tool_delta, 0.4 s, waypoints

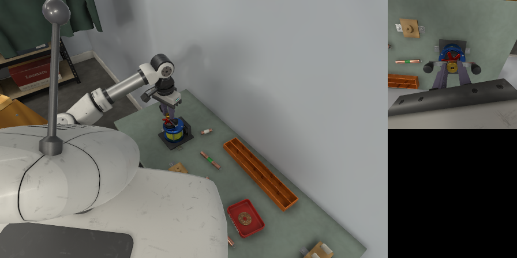R -110 668 688, 0 100 0, -79 0 61, 24. Camera 826, -1 74 67, 100 1 0

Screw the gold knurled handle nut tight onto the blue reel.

R500500500500500500511
